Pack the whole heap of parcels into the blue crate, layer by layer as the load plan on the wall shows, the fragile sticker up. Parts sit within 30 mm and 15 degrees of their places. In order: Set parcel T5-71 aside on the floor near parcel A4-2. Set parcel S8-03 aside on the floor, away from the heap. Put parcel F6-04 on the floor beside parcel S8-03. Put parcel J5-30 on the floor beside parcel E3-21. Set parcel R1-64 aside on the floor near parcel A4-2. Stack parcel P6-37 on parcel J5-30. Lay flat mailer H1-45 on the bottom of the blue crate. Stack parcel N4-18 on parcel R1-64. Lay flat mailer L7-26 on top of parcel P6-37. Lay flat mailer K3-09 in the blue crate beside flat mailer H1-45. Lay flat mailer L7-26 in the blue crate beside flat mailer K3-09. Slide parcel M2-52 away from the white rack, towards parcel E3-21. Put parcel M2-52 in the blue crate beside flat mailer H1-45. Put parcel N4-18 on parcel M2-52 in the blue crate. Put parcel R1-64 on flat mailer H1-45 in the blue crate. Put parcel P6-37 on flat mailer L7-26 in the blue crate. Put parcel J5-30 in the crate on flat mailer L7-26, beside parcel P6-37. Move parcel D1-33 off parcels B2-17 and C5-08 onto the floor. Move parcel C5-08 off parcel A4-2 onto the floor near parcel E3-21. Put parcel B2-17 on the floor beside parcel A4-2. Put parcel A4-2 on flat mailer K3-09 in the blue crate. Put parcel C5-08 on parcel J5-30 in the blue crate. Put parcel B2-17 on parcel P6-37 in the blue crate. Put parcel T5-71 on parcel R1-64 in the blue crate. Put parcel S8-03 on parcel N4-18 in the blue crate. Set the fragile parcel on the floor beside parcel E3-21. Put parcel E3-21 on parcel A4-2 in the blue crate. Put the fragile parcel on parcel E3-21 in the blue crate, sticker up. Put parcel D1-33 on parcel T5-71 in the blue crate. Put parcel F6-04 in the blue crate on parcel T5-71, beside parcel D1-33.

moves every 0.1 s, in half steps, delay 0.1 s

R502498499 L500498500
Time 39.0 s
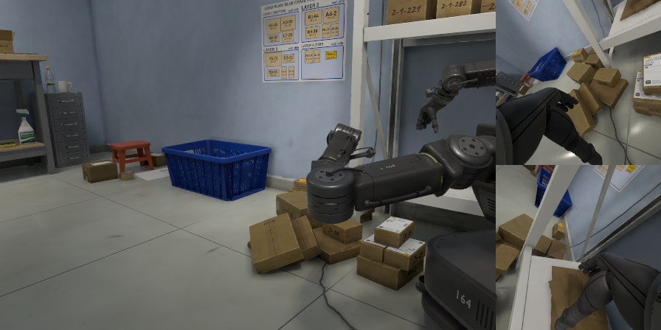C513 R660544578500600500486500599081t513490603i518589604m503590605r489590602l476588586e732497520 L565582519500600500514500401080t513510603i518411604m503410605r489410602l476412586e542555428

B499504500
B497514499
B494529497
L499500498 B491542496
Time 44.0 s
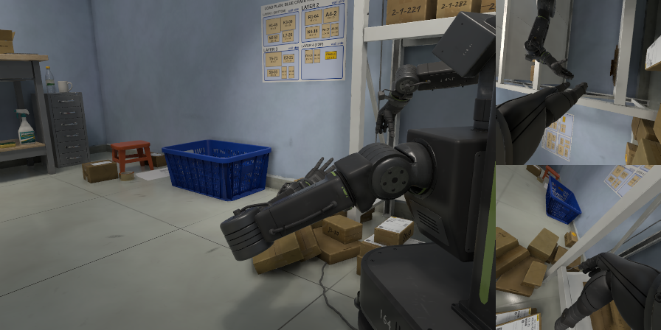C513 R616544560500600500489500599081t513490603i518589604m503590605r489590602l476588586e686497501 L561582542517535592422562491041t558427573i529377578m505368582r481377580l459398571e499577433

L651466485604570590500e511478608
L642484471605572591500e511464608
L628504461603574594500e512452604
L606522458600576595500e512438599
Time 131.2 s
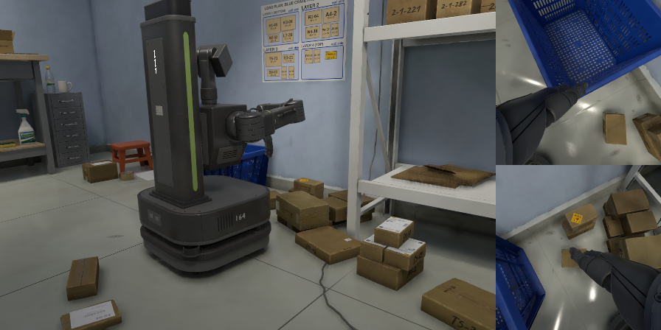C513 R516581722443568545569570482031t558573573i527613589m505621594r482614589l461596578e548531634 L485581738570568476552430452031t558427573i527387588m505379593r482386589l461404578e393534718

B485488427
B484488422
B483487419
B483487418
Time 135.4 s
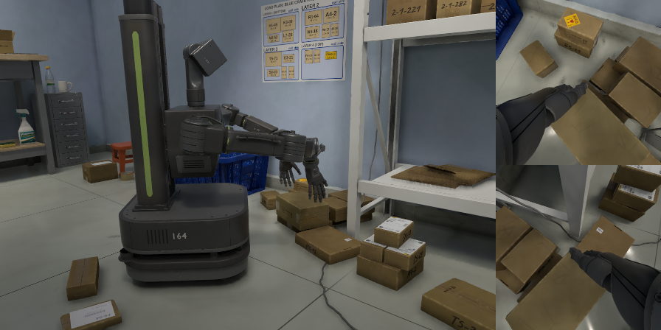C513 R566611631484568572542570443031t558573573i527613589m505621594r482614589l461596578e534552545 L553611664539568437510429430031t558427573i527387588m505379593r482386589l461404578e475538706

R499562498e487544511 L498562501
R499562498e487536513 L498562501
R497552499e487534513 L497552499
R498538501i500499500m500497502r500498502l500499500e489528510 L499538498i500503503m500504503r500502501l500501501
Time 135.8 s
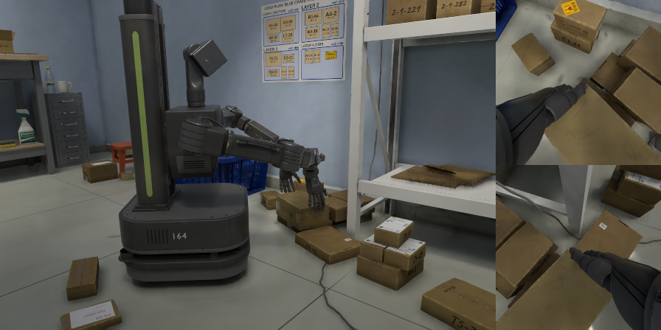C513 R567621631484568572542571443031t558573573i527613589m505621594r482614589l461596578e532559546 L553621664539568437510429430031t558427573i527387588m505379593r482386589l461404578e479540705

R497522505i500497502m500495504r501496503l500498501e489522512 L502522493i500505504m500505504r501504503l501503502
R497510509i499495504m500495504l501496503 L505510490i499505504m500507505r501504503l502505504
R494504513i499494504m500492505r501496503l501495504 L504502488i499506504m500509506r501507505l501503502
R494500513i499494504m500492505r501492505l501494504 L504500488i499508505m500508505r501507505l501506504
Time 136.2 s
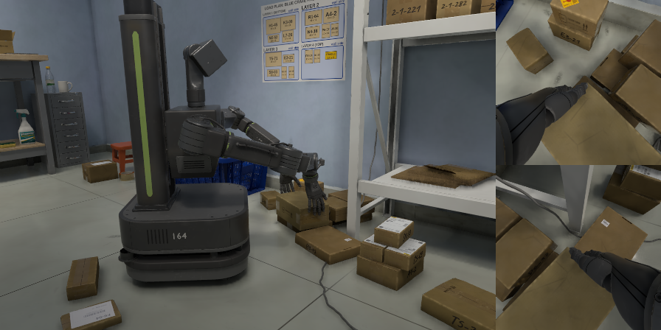C513 R566625632484568572542570443027t558573573i527610592m505616597r483610592l461593580e531563548 L554625663539568437510429430026t558427573i527391592m505385598r482390592l462407581e481541704

R495498510i499493504m500493504r501492505l502494504 L504498488i500501500m500501501r500500501l499500500
Rt500501500i500499501m500499501r499500500l500499501 L504498488500500500500t499499500i500502501m500503502r500501500l500501501
Rt498502500i500496503m500496503r500498501l501498502 Lt498498499i499504503m500507504r500504502l501503502
Rt496503499i499494504m500492505r500495503l501496503 L502498493t496497499i499509506m500512507r501508505l502506504
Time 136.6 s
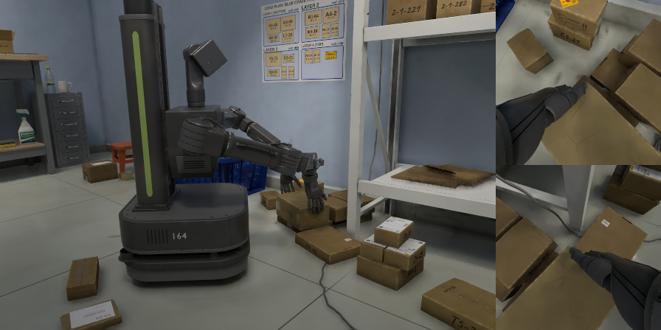C513 R566625633484569571542570442025t558574573i526608593m505614599r483608594l462592581e530563549 L554625663538569438511430429026t557426573i527391591m505385598r483391593l462407580e482541704

Rt498501499i499491505m500490506r501493504l502494504 Li499510506m500512507r501508505l502507504
R494498508503500501500t499501499m500490505r501493504l502494504 Lt497498499i499510506m500512506r501509505l502506504
Rt497502499i499491505m500490505r501490505l501494503 Lt497498499i498510506m499511506l502507504
Rt496503499i499490505m500490505r501490505l501494503 Lt497498499r501508504
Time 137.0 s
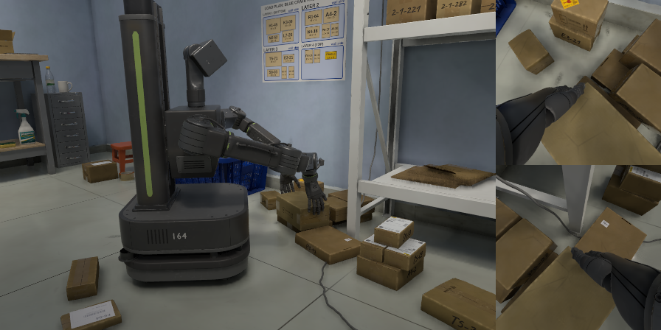C513 R566625632485569570542569441020t555576572i526606594m505612600r483606595l462591582e530563549 L554626663538570439511431428019t553423572i527394594m505389600r483395596l463410582e482541704

R493494511i499491505r501491505l501495503 L504492488i499508504m499508504r501506503l501505503
R491480511i499493504m500492504r501493504l501496502 L504480488t498499499i499507504m500507504r501505503
R491464511m500494503r501494504l501497502 L504464488i499506503m500506503r501504502l501504502
R491440511i499494503r501495503 L504440488l502503502
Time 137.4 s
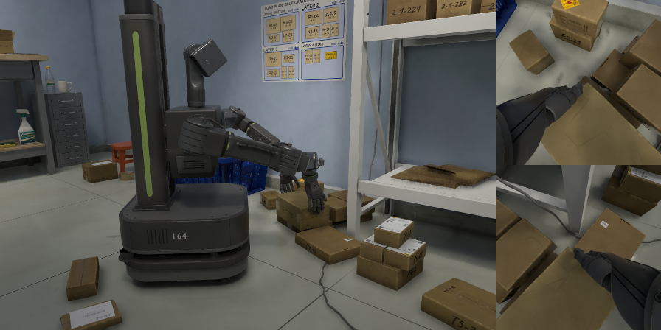C513 R566625632485570570542569441017t551579571i526605594m505611601r483605596l462590582e530562549 L554625663538570439511431428017t551422571i526395594m505389601r483395596l462411583e482541704

R493422511i500494503m500495503l501498502 L504420488i499506503
R493408504i500494503l501497502 L505408484
R492408494 L504408473i499506504l501504503
R490424470i499493504m500492504r501493504 L502426451
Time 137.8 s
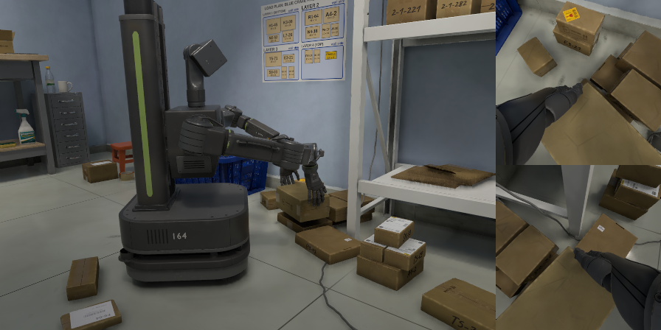C513 R566614632485570570542569441018t551579571i526606594m505612600r483606595l462591582e532558547 L554614663538570439511431428017t550422570i526394594m505388600r483395595l463410582e478540705

R488448445504502501500e522470427 L500448424495502497500m500506504
R488472420e522474408 L500470399i499507504m500507504l502505503
R486484403m500493504e517476393 L499484384497504497500i499508504m500509505r501506504l502506503e566484476
R485492393505502503500 L498492374i499509505m500510505r501507504
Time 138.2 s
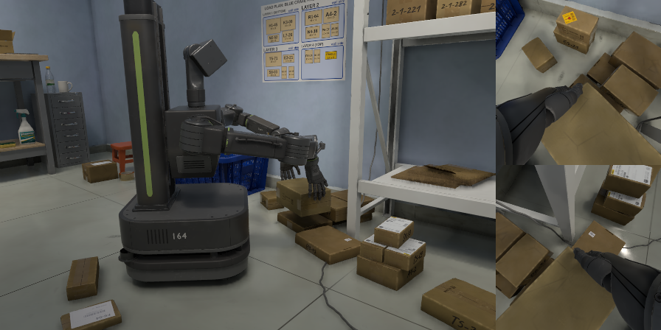C513 R566607622486570570542569441017t551579571i526606594m505612600r483606595l462591582e536552537 L553607653538569439511431428018t550422570i526394594m505388600r483394595l462409582e480538705

R484494389 L499494372
R484496389 L498494368495504497500
R484496389503502503500l501496503 L498494368i499507504m500507504
R484496389m500492504r501492504 L498496368i499506504r500505503e597496442
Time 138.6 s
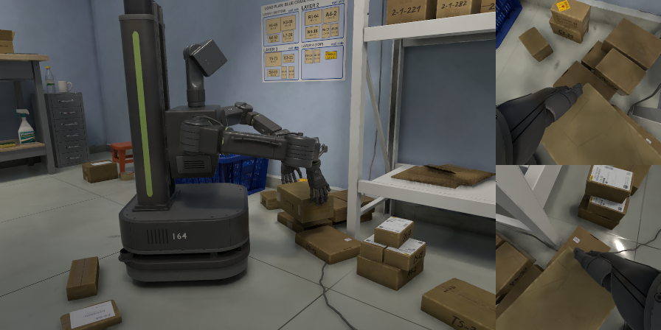C513 R565606604487569571541569440018t551579571i526606594m505612600r483606595l462591581e537550519 L553606635537570439510432428017t550422570i526395594m505389601r483395596l463410582e492536700

R484496389i499492505m500491505 L496496368m500506503l501504503e598496433
R486498389505502503500r501491505 L496496368496504499500i499506504e597498425
R486496389 L498494368i499507504m500508504r501506503l501505503e595496419
R486496389505502503500 L498494368i499509505m500509505r501508504l502507504
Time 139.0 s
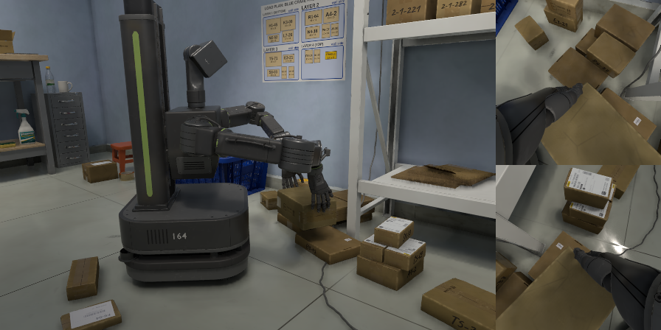C513 R563606586488570571540569440017t551579571i526606594m505612600r483606596l462591582e533549502 L552606617536570438509432428018t550422570i526393594m505388600r483394595l462409582e506535691

R486496389 L498494368495502497500m500510505
R484498389505502503500 L498496368495502497500
R484498389 L496496368493504498500m500509504
R484498389i499492505m500491505 L498496368m500508504r501506504e566512394
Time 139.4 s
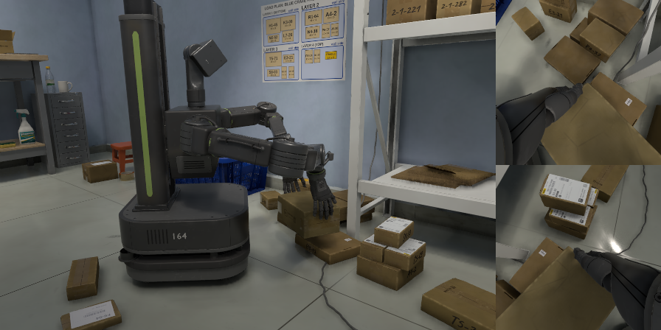C513 R562606567488569571539569439018t551579571i526606594m505612600r483606596l462591582e526548485 L551606599535570438508432427017t550422570i526394594m505389601r483395596l463410583e520535677

R486498391503502501500 L498496368i499507504m500507504r501506503l501505503e560504389
R486498391i499491505 L498496368495502497500e555490376
R486498391504502501500m500490505r501491505l502495503 L498496368495502497500r501506503e547486377
R486498389505502503500r501490505 L496496368l502505503e538494375
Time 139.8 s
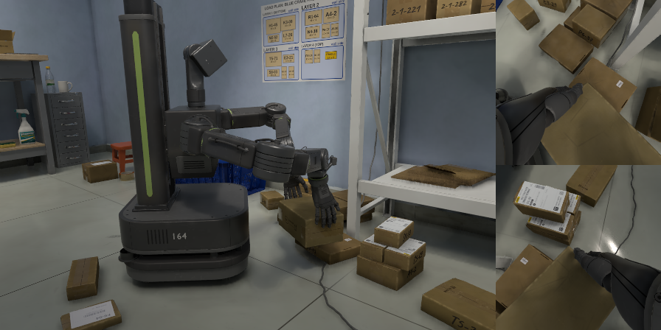C513 R561606549489570571539569438018t551579571i526606594m505612601r483606596l462591582e516547472 L550606580534570437507432427017t550422570i526394594m505389601r483395596l462410582e529536661

R486498389505502503500 L496496368495502497500i499507504e529502380
R486496391r501491504l501496502 L496494368493502498500e522512383
R486496391504502501500m500492504r501492504l501497502 L498494368493504498500e515514381
R486496391i500493504r501493504 L498494368l501506503
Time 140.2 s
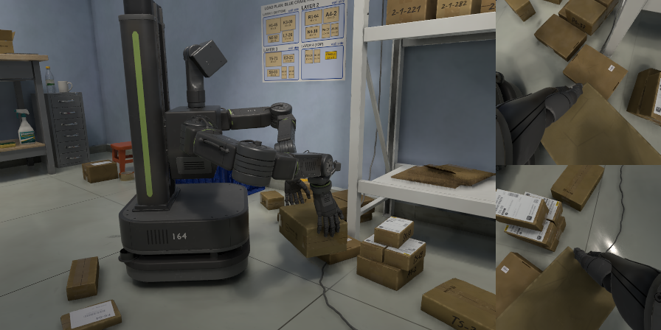C513 R559606530490569571538569438017t551579571i526605595m505611601r483605596l462590583e503545462 L549606562533570437506432427018t550422570i526394594m505388600r483395595l463410582e535535643

R486498391504502501500m500493504 L498496368i499508504m500508504e502530386
R486502395503502503500m500493504r501493504l501497502 L497498372494502496500e495556396
R486510403m500492504 L496506381495502497500e488574403
R489528424505502503500m500491505r501491504l501496502 L497526402i499507504e484582421
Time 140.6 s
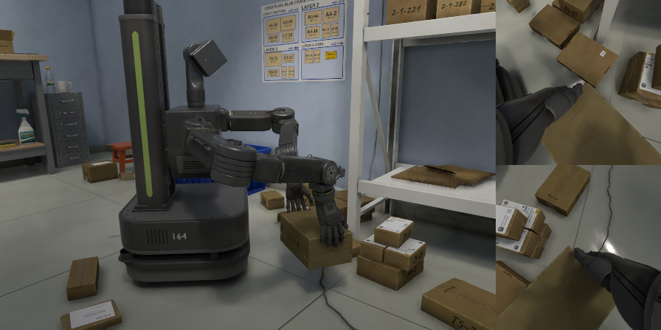C513 R558606512491569571537569438018t551579571i526606594m505612600r483606596l462591582e492543455 L548607544532570437505432427017t550422570i526394594m505389600r483395595l462410582e535539626

R490554446504502501500i499491505m500490505r501491505 L498550425m500507504r501506503e480590441
R493578473 L501576451r501505503l502505503e478594465
R493590492m500491505 L501588470i499507504e475600481
R495582504 L501580483m501507504e476588491
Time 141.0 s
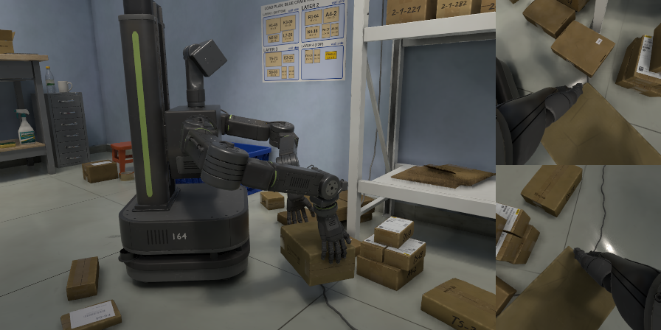C513 R557615502491569572537569438018t551579571i526606594m505612600r483605596l462590582e487544453 L548615534532570436504432427018t550422570i526394594m504388600r483394595l462410582e533551616

R495564510i499492504r501492504 L501562489l501505503e478570497
R496538512m500492504l501497502 L501538491r501506504
R496518512 L501518491495500497500m500508504l501506504
Lr501507504
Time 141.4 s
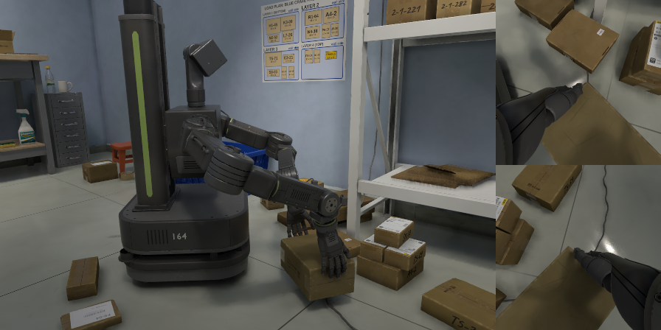C513 R557624501491569572537569438017t551579571i526606594m505611601r483605596l462590582e489547454 L548625533532570436504432427018t550422570i526394594m505388600r483394595l462409582e530562615

Ri500493504r501493504
Rm500493504 Li500508505m500508504
R496498514
R496502514i499493504l501497502 L504500492
R501518515m500492504 L506516492i499507504
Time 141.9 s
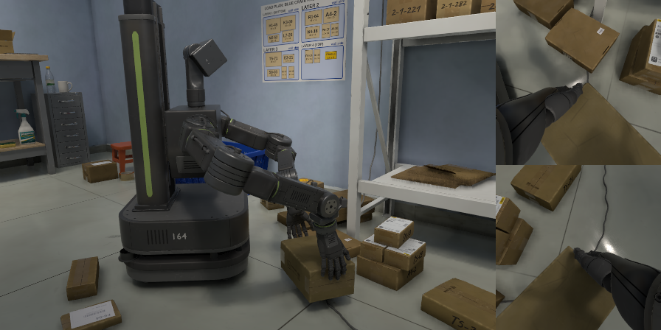C513 R557625501492570571537569437018t551579571i526606594m505612600r483606596l462590582e489547455 L548625533532570436504431427017t550422570i526394594m505389600r483395596l462410582e529564615

R503538516 L508536491e485534494
R503548514r501492504 L506546492e479548494
R498550513 L506546492e477550495
R498542513 L503540491m501507504e479542494
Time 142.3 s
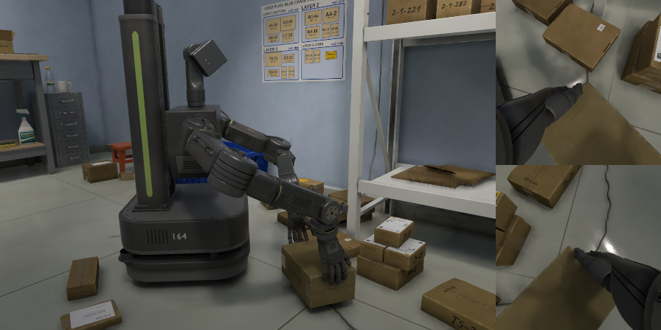C513 R558630501491569572537569438018t551579571i526606594m505612600r483606596l462591582e491549456 L548631533532570436504432427017t550422570i526394594m505389600r483395596l462410582e528567615

R496534514 L501534491l502505503e481536494
R496522514 L501522491
R496512514
hold
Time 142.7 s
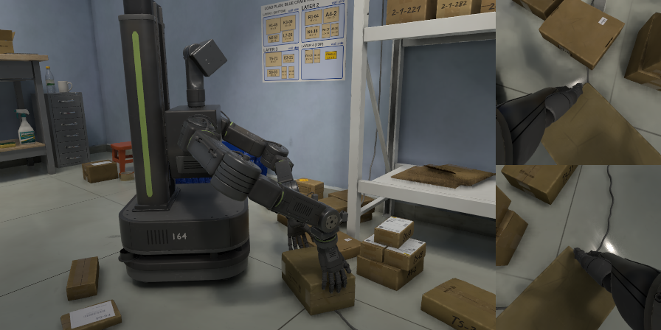C513 R558636501492569572537569438018t551579571i526606594m505612600r483606595l462591582e493551457 L548636533532570436504431427017t550422570i526394594m505389601r483395596l463410582e525573614

Lm500507504
Rr501493504
hold
Ll501505503
R497498511t501499500i500494503m500495503r501495503l501498502 L502496493t502501501i499505503m500505502r500504502l501504502
R499498509t504497501i501500500m500501500r500501500l500501500 L501496496t505503502i500499500m500498499r500498499l499500500
R499498504t506495502i501504498m500506496r499505497l499503498 L499496498t507504502i501495497m500493495r499494496l499496497
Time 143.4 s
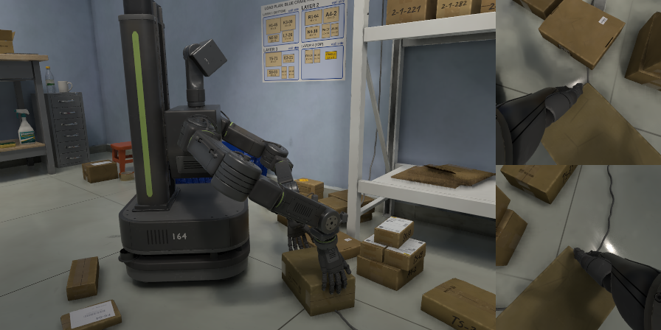C513 R558636502492569572537569438019t551578571i526607593m505613600r483606595l462591582e493552457 L548637533532570436504431427018t551422571i526394594m505389600r483395596l462410582e525573614

R500498500t506496502l499501499 L499496503i501497498m500495497r500496497l499498498
R501498496i501505496m500508494r499507494l499503496 L498498507t503502501i501494495m500492494r499493494l499495496
R502496493m500505496r499505496l499503496 L497496509i501496496r499495496
R500488494r500503497l499503497 L498488507m500496497l499497498
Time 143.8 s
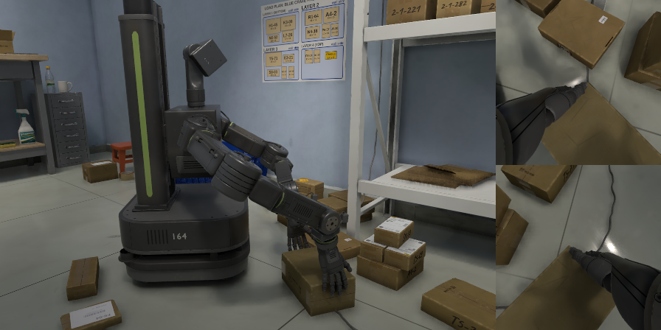C513 R558636502491568573536570439030t558574573i527612590m505621594r482613590l461595579e493552457 L548636534532569435504430428029t558426573i527388590m505380595r482388591l461405579e525573615

R501476496l500501500 L499476504m500499499
R499454498 L501454502
R500432500 L501432502
R500410500i500499500 L500412500
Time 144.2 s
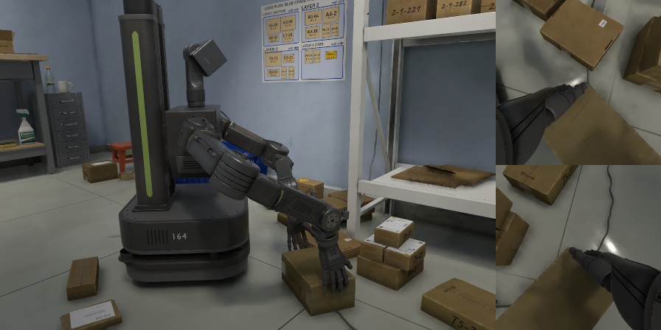C513 R558632501491568573536570439032t558574573i527614588m505622593r482615589l461597577e492551456 L548632534533568435504430429031t558426573i528386588m505378593r482385589l460403578e526572617

R500398500 L500398500e527438506
R501392502 L500394500e531420504
R499390503 L500390500e532402500
R498380501 L500380500e529388499
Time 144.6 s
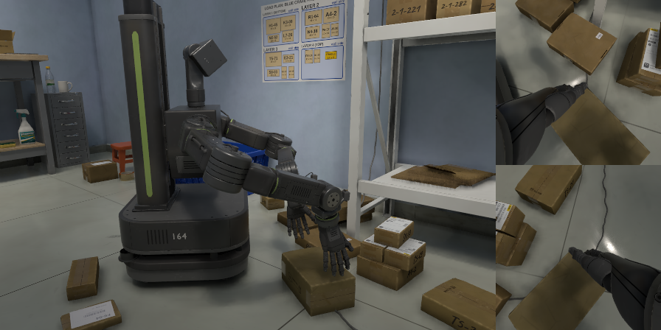C513 R558617501491568573536570438031t558574573i527613588m505622593r482615589l461596578e488546454 L548617534533568435504430429031t558426573i528386588m505378593r482385589l460403578e530564618

R498366501 L498366501e525370498
R500354500 L498354501e518362498
R498350501e491484497 L498350501e508360499
R498362501e495474497 L498362501e498370501
